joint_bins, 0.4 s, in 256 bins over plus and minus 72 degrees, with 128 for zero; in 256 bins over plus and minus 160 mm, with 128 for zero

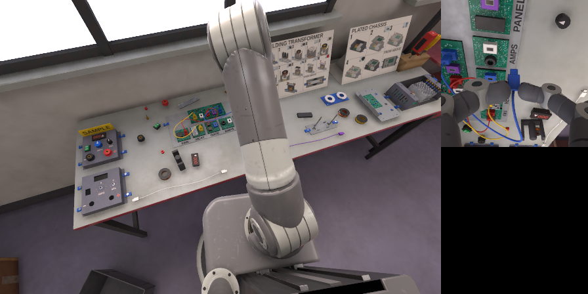R joints -18 44 -34 100 -118 -70 -35, 592 -9 131, -9 25 -96, -96 -27 2, 7, tips 0 -17 158, 30 104 171, 0 14 160, -30 105 171. Torso joints 800. Base. Camera 6 148 852, 49 -7 -87, -13 -99 0

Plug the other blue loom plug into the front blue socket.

145 136 144 116 146 105 134 0 128 130 126 128 127 129 128 126 126 128 126 129 128 128 128 128
